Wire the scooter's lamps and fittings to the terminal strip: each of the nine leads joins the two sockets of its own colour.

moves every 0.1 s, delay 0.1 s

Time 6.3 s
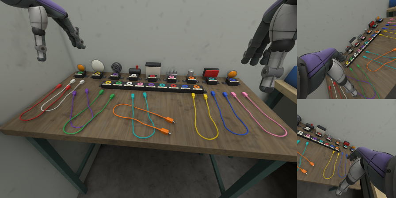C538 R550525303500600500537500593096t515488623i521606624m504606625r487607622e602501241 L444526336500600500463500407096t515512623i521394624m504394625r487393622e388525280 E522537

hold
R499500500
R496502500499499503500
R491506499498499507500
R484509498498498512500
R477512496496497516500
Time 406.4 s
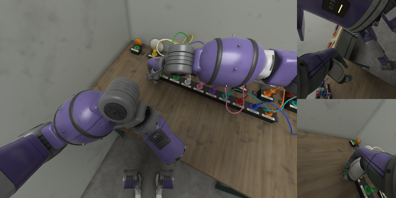C563 R505610331494600497464500593009t515530624i515563625m506543574r490540566e590552290 L518599262538591516444508583015t515474624i515433626m506456575r490460566e427593262 E500562

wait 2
R498506503
R496512506
R496514506500501500500
R497511505500503500500
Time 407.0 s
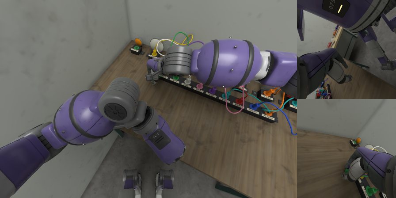C563 R505613332494600497464500593009t515530624i515563625m506543574r490540566e589553290 L518600262538591516444508583015t515474624i515433626m506456575r490460566e427593262 E500562

R498508503500503500500
R499507502500503501500
R500505501501503501500
R500505501500503500500
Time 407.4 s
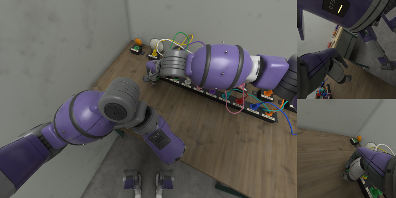C563 R504617334493600497468500595009t515530624i515563625m506543574r490540566e587556290 L518600262538591516444508583015t515474624i515433626m506456575r490460566e427593262 E500562

R500503502500503500500
R502502504500503500500
R504501505500503500500
R504500504500503501500
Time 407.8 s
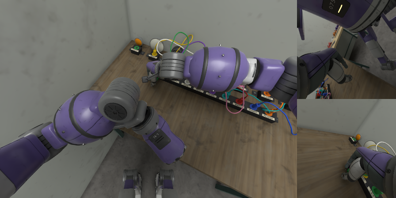C563 R504618335493600498472500596009t515530624i515563625m506543574r490540566e586557290 L518600262538591516444508583015t515474624i515433626m506456575r490460566e427593262 E500562

R505499503500504501500
R505499502500504500500
R505499502500503500500
R505499501500503500500i499502501
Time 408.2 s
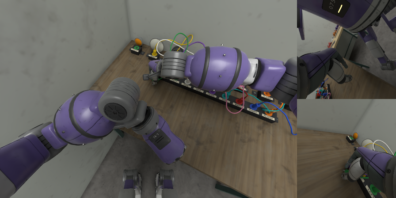C563 R506618336492600498477500597008t515530624i516563625m506543574r490540566e587557289 L518600262538591516444508583015t515474624i515433626m506456575r490460566e427593262 E500562

R506499501500503500500
R506499501500503500500
R508499501
R508499501500501500500
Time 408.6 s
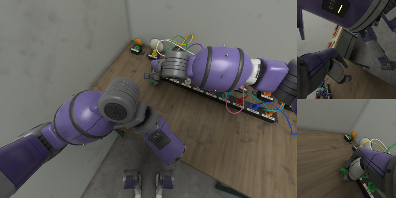C563 R508617336492600499481500598009t515530624i515564626m506543574r490540566e588557289 L518600262538591516444508583015t515474624i515433626m506456575r490460566e427593262 E500562

R507499501500501500500
hold
Ri499503500
hold
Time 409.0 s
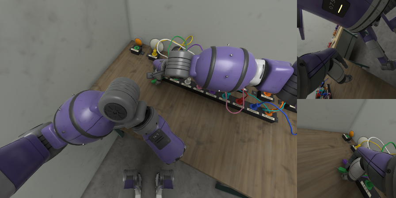C563 R510617336492600499482500598008t515530624i515562625m506543574r490540566e590557288 L518600262538591516444508583015t515474624i515433626m506456575r490460566e427593262 E500562

Ri499504500
hold
hold
Ri499503501
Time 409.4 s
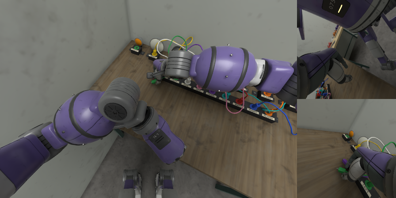C563 R510617336492600499482500598009t515530624i515563625m506543574r490540566e590557288 L518600262538591516444508583015t515474624i515433626m506456575r490460566e427593262 E500562

R500500501
Ri499503501
R500501500499497502500
R499502498499494504500e507496497
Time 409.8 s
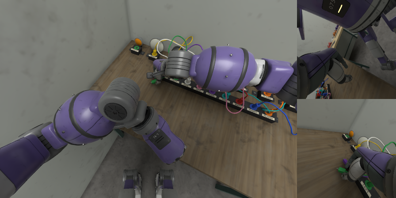C563 R510617336492600499482500598009t515530624i515564625m506543574r490540566e590557288 L518600262538591516444508583015t515474624i515433626m506456575r490460566e427593262 E500562

R499503498499494505500
R499504498499495504500
R499503498i500499499
R500501499500499501500i500498499
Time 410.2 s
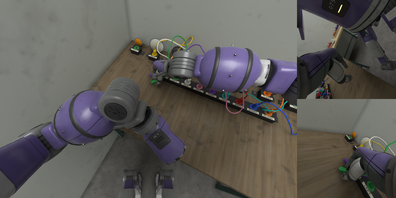C563 R509618335486599496474500597010t515530624i515566626m506543574r490540566e592556286 L518600262538591516444508583015t515474624i515433626m506456575r490460566e427593262 E500562

hold
R500500500t500502500i500498500
Rt500505500i500496500
hold
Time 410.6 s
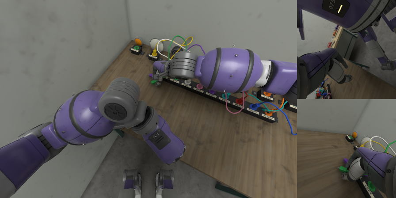C563 R509618335486599496473500596009t515530624i515563625m506543574r490540566e593556286 L518600262538591516444508583015t515474624i515433626m506456575r490460566e427593262 E500562

Rt500504500i500496500
Ri500496500
Rt501506498i501494498m500500499r500500499
Rt501513495i502487495m500500497r500500497
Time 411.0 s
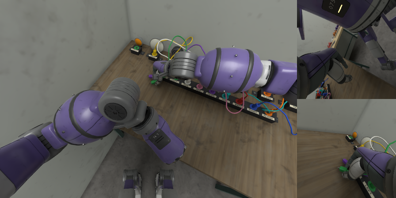C563 R509618335486599496474500596003t515534625i515560626m506543574r490540566e592556286 L518600262538591516444508583015t515474624i515433626m506456575r490460566e427593262 E500562

Rt502520492i503482492
Rt502519493i503483493m500500497r500500497
Ri503483493m500500497r500500497
Rm500500497
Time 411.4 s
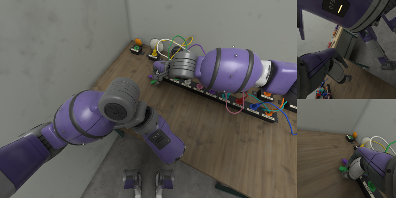C563 R509618335486599496474500596001t515535624i516559625m507544571r490540563e592556286 L518600262538591516444508583015t515474624i515433626m506456575r490460566e427593262 E500562

Rm500500497r500500497
hold
Rm500500497r500501497
hold
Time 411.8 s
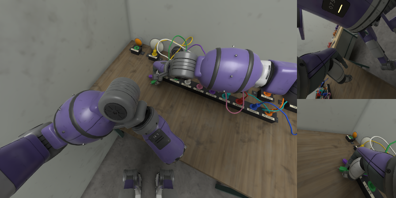C563 R509618335486599496474500596001t515535624i516558625m507544568r490540559e592556286 L518600262538591516444508583015t515474624i515433626m506456575r490460566e427593262 E500562

R499498500500499500500m500500497r500501498
R496488500500497499500
R491477501500495497500m500501498r500501499
R481475504501491494500
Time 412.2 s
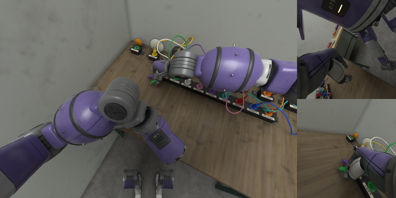C563 R509616335486599496472500596001t515535624i516558625m507544565r490542557e592555287 L518600262538591516444508583015t515474624i515433626m506456575r490460566e427593262 E500562

R472481506501486491500
R470486509501484490500e469483524
R472489513503484490500e469483521
R476491514504484490500e470486517
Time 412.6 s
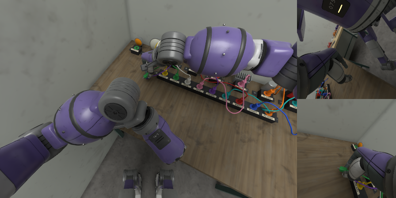C563 R499608338499600496455503589002t515535624i516558625m507545564r490542556e583549295 L518599262538591516444508583015t515474624i515433626m506456575r490460566e427593262 E500562

R477492515505484490500e471487514
R479493516506485490500
R482493518508486490500
R485495519509486490500
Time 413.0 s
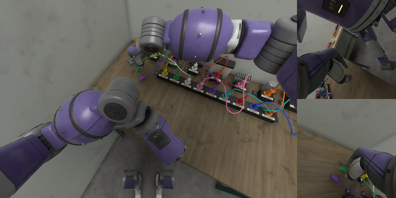C563 R490604344514599505436505577002t515535624i516558625m507545564r490542556e570543301 L518599262538591516444508583015t515474624i515433626m506456575r490460566e427593262 E500562

R487495520509486490500
R489495520510487490500
R490496521512488491500
R491498522513489491500
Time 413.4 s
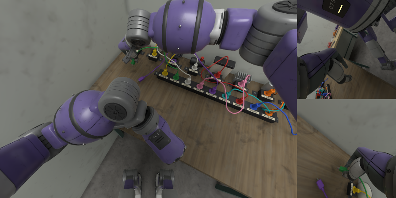C563 R484602354526594522423507563002t515535624i516558625m507545564r490542556e561539304 L518599262538591516444508583015t515474624i515433626m506456575r490460566e427593262 E500562

R492497522513490492500
R496498513509494495500e492496501
R499499504
R500500500
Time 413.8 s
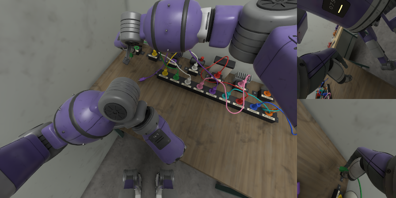C563 R482601362532586541415506553002t515535624i516558625m507545564r490542556e555538305 L518599262538591516444508583015t515474624i515433626m506456575r490460566e427593262 E500562

hold
hold
R499500511507496497500
R498500522513493494500
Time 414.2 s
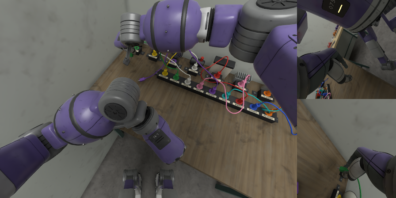C563 R481601363532585542415506553002t515535624i516558625m507545564r490542556e555538305 L518600262538591516444508583015t515474624i515433626m506456575r490460566e427593262 E500562

R499501528516494493500
R502502530517495493500t503519493m500500499r500501499
R504505535518496494500
R506509537518498494500e485515497
